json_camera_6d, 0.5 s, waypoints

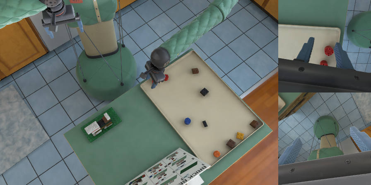R -292 -244 1085, 3 41 91, -97 22 -7, 110. L 59 -53 1366, -17 48 86, -45 -81 37, 47. Camera 1335, -3 -40 -91
{"right": {"position": [-0.292, -0.244, 1.085], "rotation": [0.224, 0.888, -0.402, -0.974, 0.216, -0.066], "gripper": 0.110}, "left": {"position": [0.059, -0.053, 1.366], "rotation": [-0.879, 0.323, -0.351, -0.447, -0.814, 0.370], "gripper": 0.047}}

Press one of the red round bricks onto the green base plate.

{"right": {"position": [-0.291, -0.245, 1.084], "rotation": [0.224, 0.888, -0.403, -0.974, 0.215, -0.067], "gripper": 0.110}, "left": {"position": [0.147, -0.098, 1.438], "rotation": [-0.885, 0.271, -0.378, -0.415, -0.828, 0.378], "gripper": 0.047}}
